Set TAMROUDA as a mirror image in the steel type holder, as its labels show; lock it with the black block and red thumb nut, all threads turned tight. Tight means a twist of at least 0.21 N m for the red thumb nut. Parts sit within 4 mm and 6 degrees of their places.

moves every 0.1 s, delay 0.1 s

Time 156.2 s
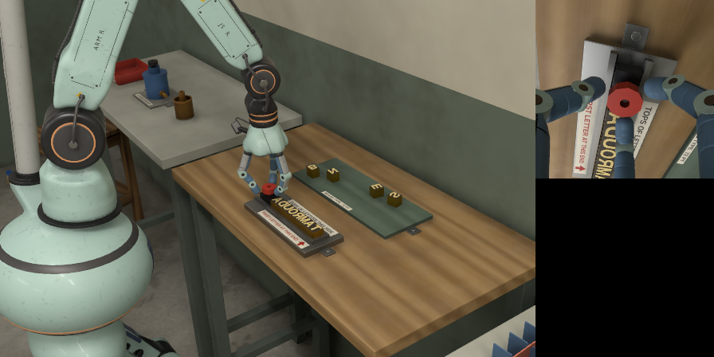C529 R488675560500600500590500544039t500472647i523514646m476514646e437542551

R500500500500445500500
R500500500500444500500
R500500500500445500500
R500500500500445500500
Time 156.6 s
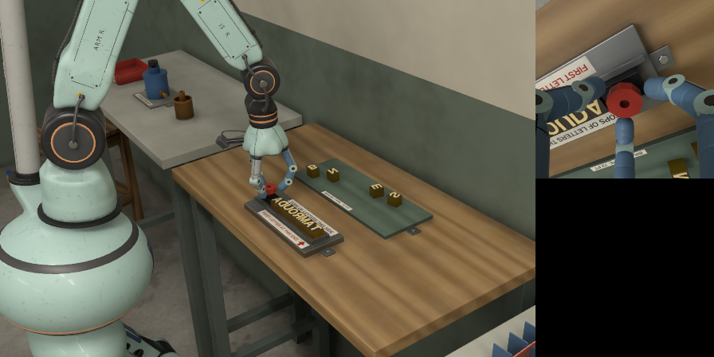C529 R488675560500600500527500596039t500472647i523514646m476514646e438543551

R500500500500445500500
R500500500501445500500
R500500500501444500500
R500500500500444500500
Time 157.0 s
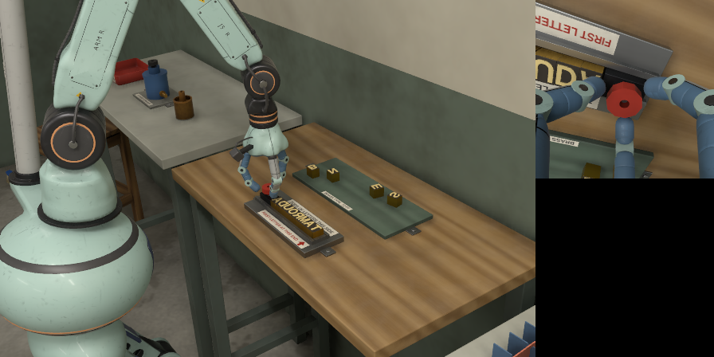C529 R488675560500600501447499584039t500472647i523514646m476514646e438543551

R500501500500445500500
R500501500500445500500
R500500500500447500500
R500500500500462500500
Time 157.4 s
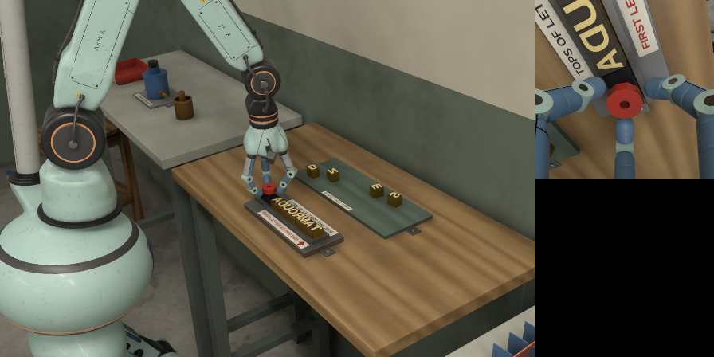C529 R488675560500600500402500518039t500472647i523514646m476514646e438543551

R500500500500485500500
hold
Rt500504500i498498501m502499501
Rt500505500i497498501m504498501
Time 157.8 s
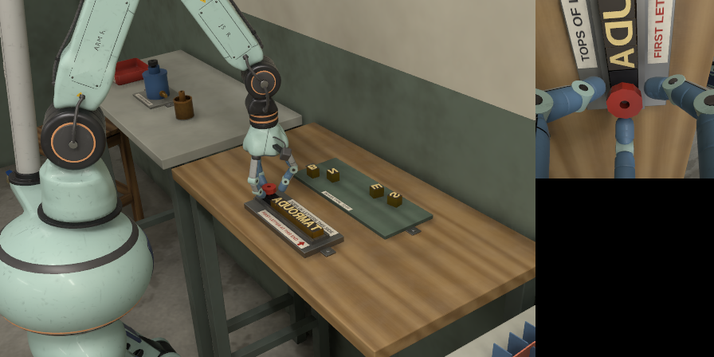C529 R488675560500600500400500505038t500473647i523514646m477513646e438543551

Rt500505500i496497500m504498500
Rt500505500i495497500m505497500
Rt500505500i495497500m505497500
Rt500501500i495497500m501499500
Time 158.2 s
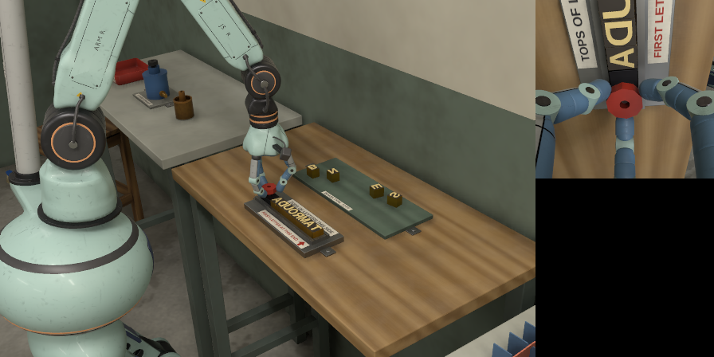C529 R488675560500600500400500505029t500478647i519511647m480511647e438543551

Rt500505498i494497497m506496497
Rt500518490i478487486m522487486
Rt500526485i470483478m531482478
Rt500525486
R500500500500502500500m529482480
